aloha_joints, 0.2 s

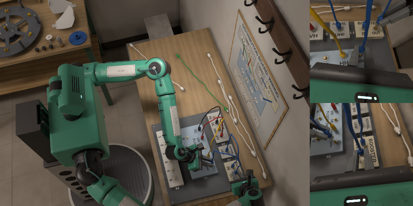R joints 85 54 -94 68 140 -74 -87, 684 -332 74, -1 75 -66, 100 1 -1, 13. L joints 104 -16 -114 86 52 -66 105, 588 -253 78, 73 -19 -65, -25 -97 0, 13. Torso joints 602. Base. Camera 347 -714 1542, 4 50 -87, 97 -22 -9
[1.816, -0.272, -1.992, 1.508, 0.910, -1.160, 1.833, 0.12, 1.489, 0.935, -1.641, 1.192, 2.437, -1.292, -1.513, 0.12, 0.602, 0.000, 0.000, 0.000]

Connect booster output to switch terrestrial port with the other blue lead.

[1.810, -0.275, -1.997, 1.507, 0.905, -1.158, 1.839, 0.00, 1.485, 0.934, -1.642, 1.191, 2.436, -1.286, -1.517, 0.00, 0.603, 0.000, 0.000, 0.000]
